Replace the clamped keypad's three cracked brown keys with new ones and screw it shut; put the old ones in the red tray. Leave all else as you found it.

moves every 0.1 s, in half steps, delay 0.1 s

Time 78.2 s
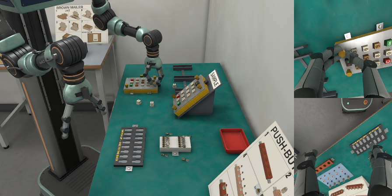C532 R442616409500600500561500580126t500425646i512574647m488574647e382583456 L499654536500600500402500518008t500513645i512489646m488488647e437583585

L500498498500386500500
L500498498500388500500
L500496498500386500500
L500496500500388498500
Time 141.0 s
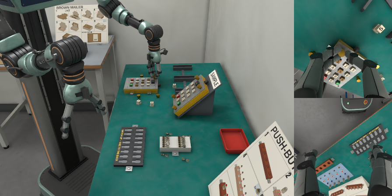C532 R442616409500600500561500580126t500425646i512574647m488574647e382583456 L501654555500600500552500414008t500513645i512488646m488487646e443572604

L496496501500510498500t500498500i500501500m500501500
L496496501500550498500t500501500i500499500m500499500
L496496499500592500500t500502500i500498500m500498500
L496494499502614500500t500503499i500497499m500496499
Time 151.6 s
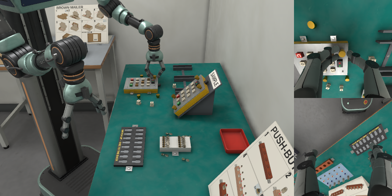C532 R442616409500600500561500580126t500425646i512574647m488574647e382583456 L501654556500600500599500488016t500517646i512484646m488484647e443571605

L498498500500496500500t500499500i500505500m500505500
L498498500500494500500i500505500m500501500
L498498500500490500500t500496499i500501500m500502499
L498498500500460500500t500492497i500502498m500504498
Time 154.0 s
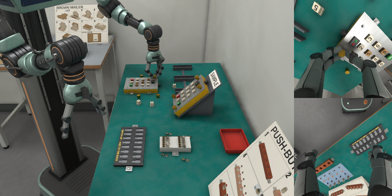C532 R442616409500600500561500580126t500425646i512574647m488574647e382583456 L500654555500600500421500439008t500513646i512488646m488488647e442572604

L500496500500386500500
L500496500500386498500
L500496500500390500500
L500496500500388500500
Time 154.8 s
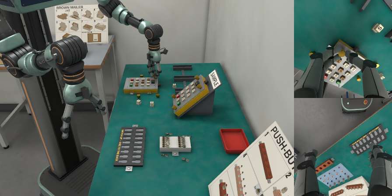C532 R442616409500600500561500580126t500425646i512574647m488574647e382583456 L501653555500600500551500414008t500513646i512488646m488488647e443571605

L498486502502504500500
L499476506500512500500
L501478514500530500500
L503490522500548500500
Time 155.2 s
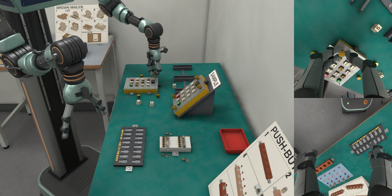C532 R442616409500600500561500580126t500425646i512574647m488574647e382583456 L501650556500600500548500412008t500513646i512488646m488488647e444570607

L507496529500570500500
L510498537500586500500
L511498541500594500500
L511498541500600500500
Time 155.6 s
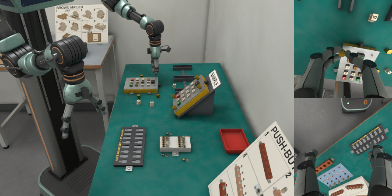C532 R442616409500600500561500580126t500425646i512574647m488574647e382583456 L503649562500600500500500400008t500513646i512488646m488488647e447564612

L508504537500602498500
L507512531500600498500
L502524520500598500500
L500536510500596500500
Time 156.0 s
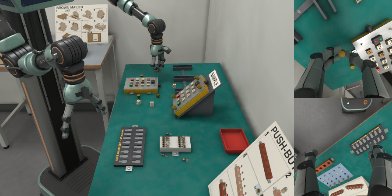C532 R442616409500600500561500580126t500425646i512574647m488574647e382583456 L506652571500600500425500433008t500513646i512488646m488488647e449560616

L497536503500582500500
L496530501500566500500
L498524500500542498500
L498518500500522498500
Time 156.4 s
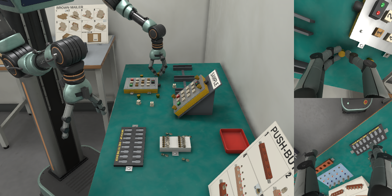C532 R442616409500600500561500580126t500425646i512574647m488574647e382583456 L505659572500600500401500483008t500513646i512488646m488488647e447565611

L496508499
L498502498502502500500
L498498500
hold
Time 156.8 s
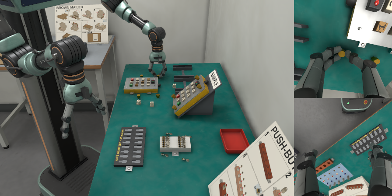C532 R442616409500600500561500580126t500425646i512574647m488574647e382583456 L505661572500600500401500489007t500513646i512488646m488488647e446566610

Lt500493498i500504499m500506498
Lt500498499i500501499m500502499
Lt500501500i500499500m500499500
Lt500502500i500498500m500498500
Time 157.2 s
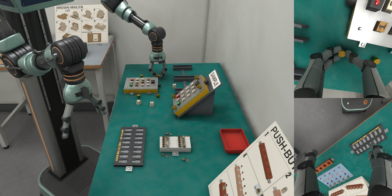C532 R442616409500600500561500580126t500425646i512574647m488574647e382583456 L506661572500600500401500489008t500513646i512488646m488488647e446566610

Lt500503500i500497500m500497500
Lt500504500i500495500m500496500
Lt500505500i500494500m500495500
Lm500497500
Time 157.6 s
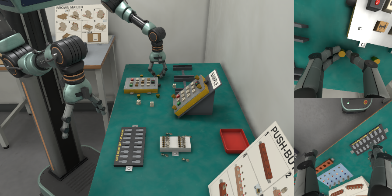C532 R442616409500600500561500580126t500425646i512574647m488574647e382583456 L506661572500600500401500489014t500516646i512485646m488485647e446566610

Li500498501
hold
hold
L498494500i500501500
L498490500
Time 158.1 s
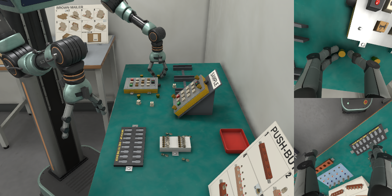C532 R442616409500600500561500580126t500425646i512574647m488574647e382583456 L506661572500600500401500489022t500520646i512481647m488482647e446566610

L498482500
L498474500
L498464500500504500500
L496454499500510500500
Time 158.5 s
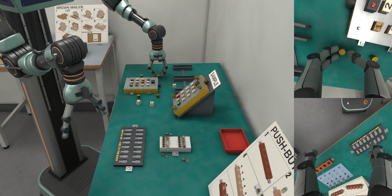C532 R442616409500600500561500580126t500425646i512574647m488574647e382583456 L506658572500600500401500489021t500520646i512482647m488482647e447564612

L490454492500520500500
L484462483500534500500
L473474471500556500500
L463488463500576500500
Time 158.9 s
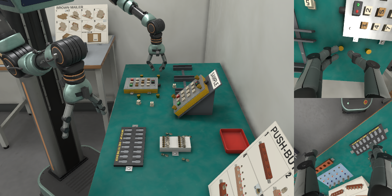C532 R442616409500600500561500580126t500425646i512574647m488574647e382583456 L504649570500600500400500505021t500520646i512482647m488482647e450557618

L457494452500590500500
L454496449500598500500
L451498445500604500500
L451500447500602500500
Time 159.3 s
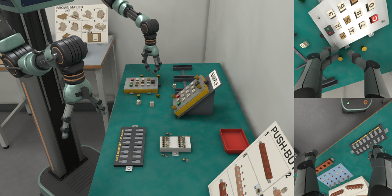C532 R442616409500600500561500580126t500425646i512574647m488574647e382583456 L496648560501600500423500564021t500520646i512482647m488482647e443563614

L454498451500594502500
L460498458500584500500
L468498466500566500500
L476498477500546500500
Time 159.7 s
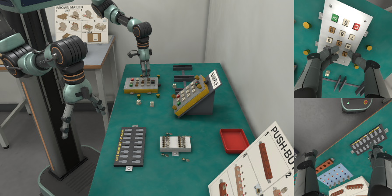C532 R442616409500600500561500580126t500425646i512574647m488574647e382583456 L486648550500600500483500599021t500520646i512482647m488482647e432572606

L489498488500524500500
hold
hold
hold
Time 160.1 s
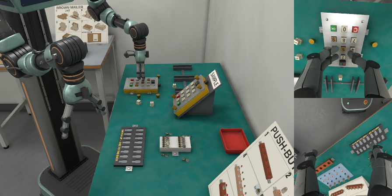C532 R442616409500600500561500580126t500425646i512574647m488574647e382583456 L483648546500600500505500600021t500520646i512482647m488482647e428575602

Lt500508500i500492500m500491500
Lt500516500i500483500m500483500
Lt500524500i500476500m500476500
Lt500527499i500472499m500473499
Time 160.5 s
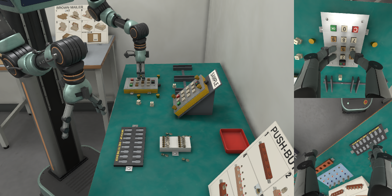C532 R442616409500600500561500580126t500425646i512574647m488574647e382583456 L484648547500600500505500600041t500530646i512472647m488472647e428575602

Lt500528499i500471499m500471499
Lt500529499i500471499m500471499
Lt500525500i500475500m500475500
Lt500515500
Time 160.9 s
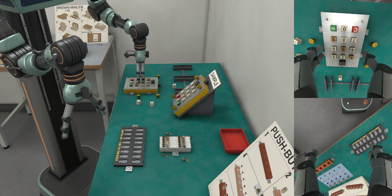C532 R442616409500600500561500580126t500425646i512574647m488574647e382583456 L484648547500600500505500600109t500564646i512438647m488438647e428575602

Lm500492500
Lt500502500i500498500
L498500500
L498512500
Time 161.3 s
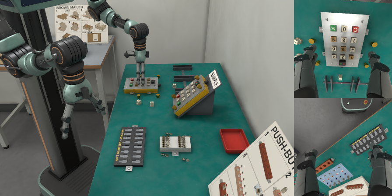C532 R442616409500600500561500580126t500425646i512574647m488574647e382583456 L484648547500600500505500600126t500575646i512426647m488426647e428575602

L498528500
L498536502
L498532500
L498526500
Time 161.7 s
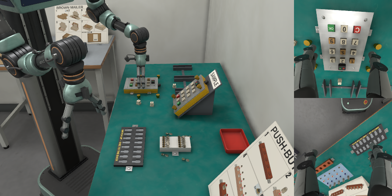C532 R442616409500600500561500580126t500425646i512574647m488574647e382583456 L484654547500600500505500600126t500575646i512426647m488426647e427576600

L498518500
L498512500
L498506500
L498502500
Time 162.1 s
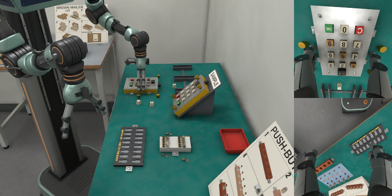C532 R442616409500600500561500580126t500425646i512574647m488574647e382583456 L484658547500600500505500600126t500575646i512426647m488426647e426578597

hold
hold
Lt500495500i500505500m500505500
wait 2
Lt500497499i500503499m500503499
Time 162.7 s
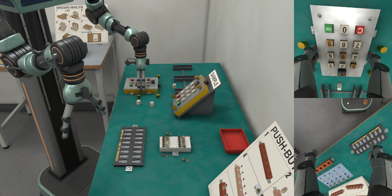C532 R442616409500600500561500580126t500425646i512574647m488574647e382583456 L484658547500600500505500600123t500571646i512430647m488430647e426578597

Lt500497500i500504500m500504500
Lt500499500i500501500m500501500
Lt500494503i500505502m500505502
Lt500487504i500510503m500510503
Lt500483504i500513504m500513504
hold
Lt500484503i500513503m500513503
hold
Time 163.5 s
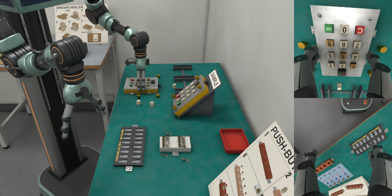C532 R442616409500600500561500580126t500425646i512574647m488574647e382583456 L484658547500600500505500600119t500568647i512432647m488432647e426578597

hold
L498496500
L498494500
L498490500
R498498500 L498484500
L498480500
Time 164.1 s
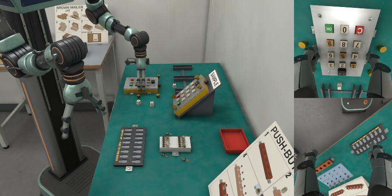C532 R442616409500600500561500580126t500425646i512574647m488574647e382583456 L484658547500600500505500600119t500568647i512433647m488432647e426577597

L498478500
L500470500
L503464503
L511470512
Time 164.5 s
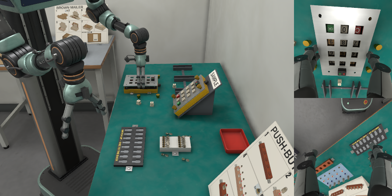C532 R442616409500600500561500580126t500425646i512574647m488574647e382583456 L484653547500600500505500600119t500568646i512433647m488433647e427576600

L523482521
L538492533
L553496546
L568498557
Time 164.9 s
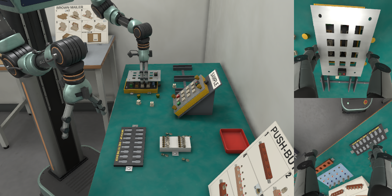C532 R442616409500600500561500580126t500425646i512574647m488574647e382583456 L489649551500600500505500600119t500569646i512433647m488433647e435572606

L578498567
L583496570
L583496570
L584496572
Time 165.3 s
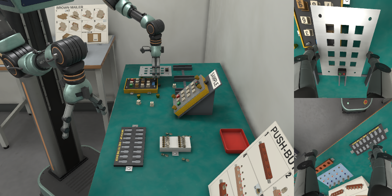C532 R442616409500600500561500580126t500425646i512574647m488574647e382583456 L505649565500600500505500600119t500569646i512433647m488433647e449562613

L581496568
L585494571502500498500
L581496568
L578496567
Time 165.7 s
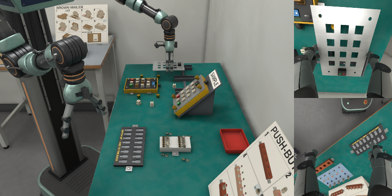C532 R442616409500600500561500580126t500425646i512574647m488574647e382583456 L524649580500600500505500600119t500569646i512433647m488433647e460557613

L568496559
L556498549
L543502538
L530514526
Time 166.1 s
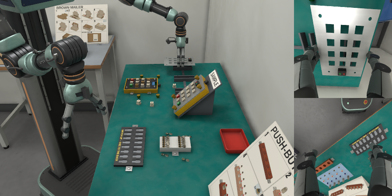C532 R442616409500600500561500580126t500425646i512574647m488574647e382583456 L541649595500600499505501600119t500569646i512433647m488433647e470558605

L516528515
L503534505
L498532500
L498522498
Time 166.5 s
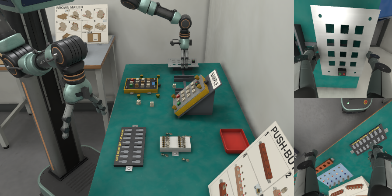C532 R442616409500600500561500580126t500425646i512574647m488574647e382583456 L545655598500600500505500600119t500569646i512433647m488433647e473561598

L498510498
L498504500
L496502501
hold
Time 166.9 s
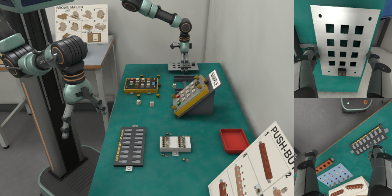C532 R442616409500600500561500580126t500425646i512574647m488574647e382583456 L545659598500600500505500600119t500569646i512433647m488433647e475562594

hold
Lt500492502i500506502m500506502
Lt500499500i500500501m500500501
L498484498t500501500i500498500m500498500
L498468498t500503500i500498500m500498500
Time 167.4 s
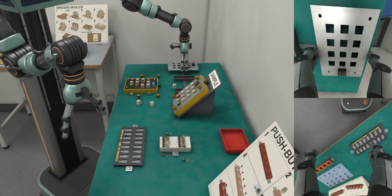C532 R442616409500600500561500580126t500425646i512574647m488574647e382583456 L545659598500600500505500600121t500569646i512431648m488431648e475562594

L496458501t500503500i500498500m500498500
L496458501t500504500i500498500m500498500
L496472499i500498500m500498500
hold
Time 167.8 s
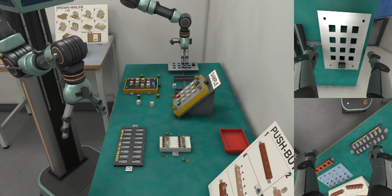C532 R442616409500600500561500580126t500425646i512574647m488574647e382583456 L545651598501600500505500600126t500573646i512429647m488429647e473559601

Li500499499m500499499
Li500499499m500499499
L498496500t500500499
hold
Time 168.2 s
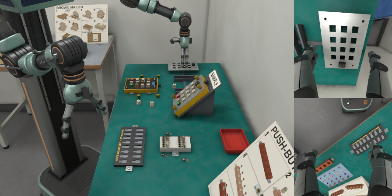C532 R442616409500600500561500580126t500425646i512574647m488574647e382583456 L545651597500600500505500600126t500574646i512427647m488427647e472559601

L496494501
hold
hold
hold
L480496484t500491500i500509500m500509500
